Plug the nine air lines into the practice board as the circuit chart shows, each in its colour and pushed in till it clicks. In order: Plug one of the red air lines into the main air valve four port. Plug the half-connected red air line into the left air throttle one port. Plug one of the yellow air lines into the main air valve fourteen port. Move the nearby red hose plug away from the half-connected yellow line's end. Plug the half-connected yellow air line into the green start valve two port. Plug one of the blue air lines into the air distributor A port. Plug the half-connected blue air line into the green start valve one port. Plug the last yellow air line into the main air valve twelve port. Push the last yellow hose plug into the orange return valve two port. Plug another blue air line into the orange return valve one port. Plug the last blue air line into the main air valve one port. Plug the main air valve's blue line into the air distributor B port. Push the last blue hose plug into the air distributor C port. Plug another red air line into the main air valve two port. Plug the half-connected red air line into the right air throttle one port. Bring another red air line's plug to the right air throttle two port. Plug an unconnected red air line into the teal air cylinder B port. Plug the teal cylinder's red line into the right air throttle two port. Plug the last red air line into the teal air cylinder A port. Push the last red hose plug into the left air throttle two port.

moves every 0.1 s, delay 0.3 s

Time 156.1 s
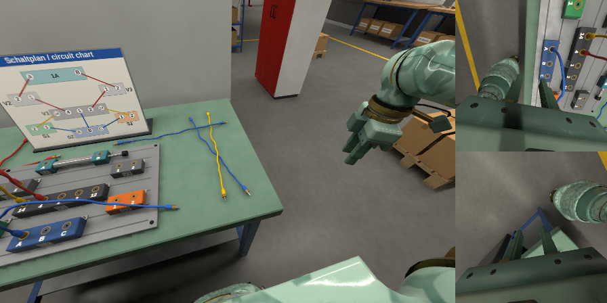C547 R582582321500600499467499406034e633537271 L387582271500600500492500600034e364536203 E487547

E566500
hold
hold
hold
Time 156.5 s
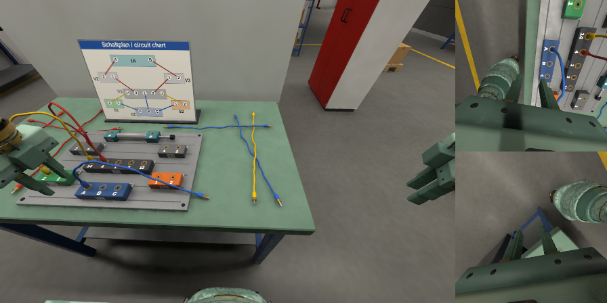C547 R608582287499600500436499423034e638537221 L409582308500600500528500596034e363536252 E507547

hold
hold
hold
L501500500500499500500
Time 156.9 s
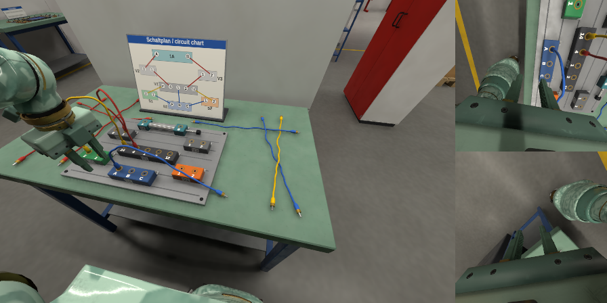C547 R612582277499600500429499429034e637537210 L415582315500600500536500593034e366536264 E512547

L504501500500495501500
L508503500501490502500
L512504500501485503500
L513504500500483503500
L514504500500482503500
L514505500500482504500
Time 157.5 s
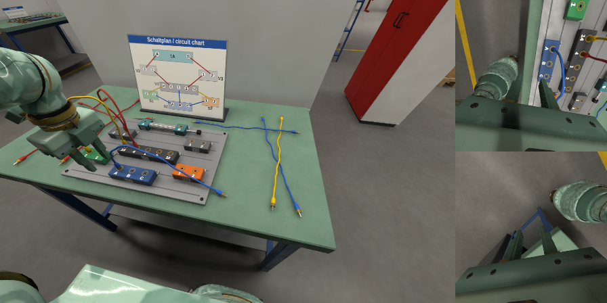C547 R612582277499600500429499429034e637537210 L418583316498600501525500597034e367538268 E512547

L514505500500482504500
L514504499500482503500
L514504499499482503500
L514504499499482503500
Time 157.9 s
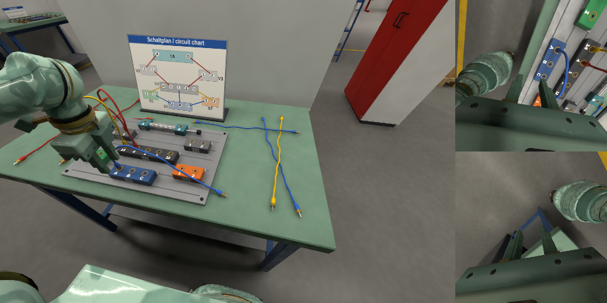C547 R612582277499600500429499429034e637537210 L424585316492600500498500600034e371543277 E512547

L514503499499482503500
L514503499499482503500
L514503499498482503500
L515503499498482503500
